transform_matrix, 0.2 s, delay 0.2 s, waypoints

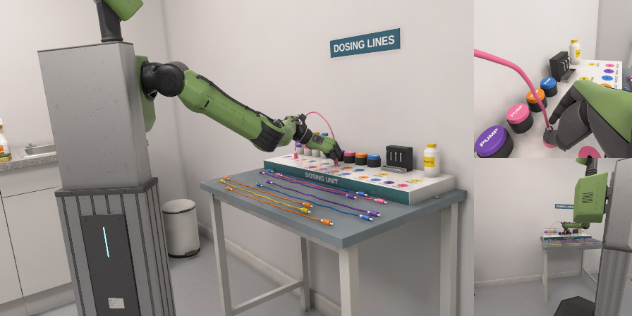R 453 -667 885, 54 -38 -75, -58 -81 0, 4, tips 15 33 124, 16 61 125, 7 44 74, -10 40 66. Base. Camera -1126 -566 1220, 96 18 -19, 16 -98 -9
matrix: 0.611 -0.581 0.538 0.453 -0.436 -0.814 -0.384 -0.667 0.661 0.000 -0.750 0.885; gripper: 0.004; thumb: 0.015 0.033 0.124; index: 0.016 0.061 0.125; middle: 0.007 0.044 0.074; ring: -0.010 0.040 0.066
base: 0.000 0.000 0.000

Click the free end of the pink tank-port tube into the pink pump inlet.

matrix: 0.614 -0.575 0.541 0.455 -0.427 -0.818 -0.384 -0.668 0.663 0.005 -0.748 0.886; gripper: 0.000; thumb: 0.015 0.039 0.124; index: 0.016 0.055 0.125
base: 0.000 0.000 -0.001
